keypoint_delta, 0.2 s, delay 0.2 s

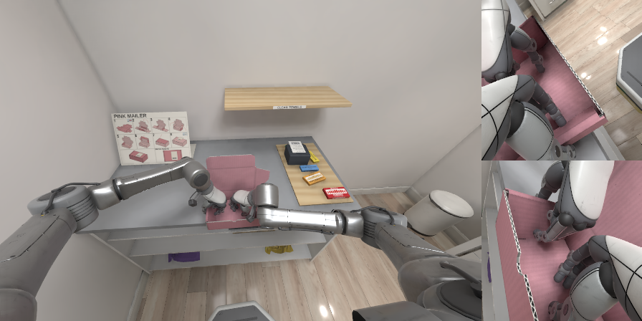R -5 663 382, -1 100 0, -76 -1 65, 28, tips 15 31 133, 25 75 135, 7 75 135, -11 43 70. L -128 646 366, -37 93 -3, -92 -37 -9, 16, tips 15 -26 133, 17 -70 134, 7 -47 76, -11 -44 68. Base. Head -7 42. Camera 681, 0 68 74, 100 0 0

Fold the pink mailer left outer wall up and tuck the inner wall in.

R501509500508499494501501500t499495501i500499500m500500500 L506506500498496501471489499t501489498i501509498m500500498r500500498 B500500500 E501500
